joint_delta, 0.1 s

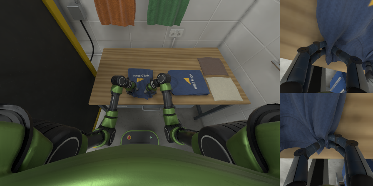R joints -9 5 111 41 -105 107, 476 -89 827, 7 0 -100, 11 -99 1, 4, tips 0 -10 142, 12 10 145, -12 12 145. L joints -12 3 113 34 -92 124, 485 70 827, 7 0 -100, 24 -97 2, 8, tips 0 20 144, 12 -6 146, -12 -4 146. Torso joints 563. Base. Head 0 62. Camera 97 0 1549, 47 0 -88, 0 -100 0

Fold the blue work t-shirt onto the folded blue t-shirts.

R500513522504478519496t500511496i500489496m500488495 L497512525494474518492t500485495i500513494m500513493 B500500500
